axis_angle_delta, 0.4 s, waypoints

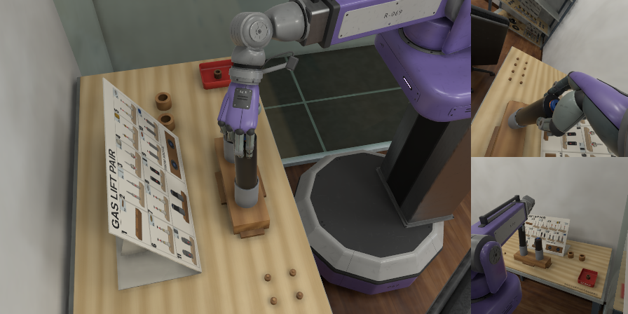R 570 222 1013, 0 0 -100, 38 93 0, 41, tips 14 15 122, 24 70 123, 6 73 123, -8 29 64, -17 31 56. Base. Camera 705 777 1709, -12 -60 -79, -98 20 -1

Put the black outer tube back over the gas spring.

position: -0.2 0.3 -2.4; rotation: -0.88 -0.47 0.00 0.7; gripper: 2.7; thumb: 0.3 3.4 -1.1; index: -0.3 -1.8 -0.4; middle: -0.1 -1.9 -0.6; ring: 0.0 0.0 -0.1; little: 0.1 0.0 0.1
base: 0.0 0.0 0.0
